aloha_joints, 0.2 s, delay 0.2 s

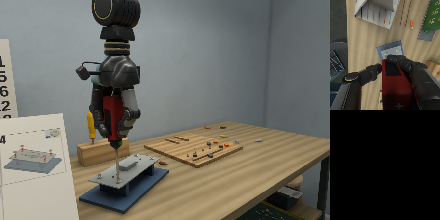R joints -12 52 -6 113 16 13 12, 655 68 208, 6 -1 -100, 95 -32 6, 36, tips 0 -19 174, 30 14 176, 0 40 179, -30 12 175. Torso joints 800. Camera 296 537 349, 43 -89 -17, -90 -43 -2
[-0.208, 0.903, -0.102, 1.970, 0.272, 0.220, 0.206, 0.24, 0.000, -0.019, 0.174, 0.030, 0.014, 0.176, 0.000, 0.040, 0.179, -0.030, 0.012, 0.175, 0.800]

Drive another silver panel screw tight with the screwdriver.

[-0.205, 0.917, -0.099, 1.964, 0.273, 0.213, 0.205, 0.13, 0.000, -0.003, 0.167, 0.030, 0.011, 0.175, 0.000, 0.019, 0.175, -0.030, 0.009, 0.175, 0.800]
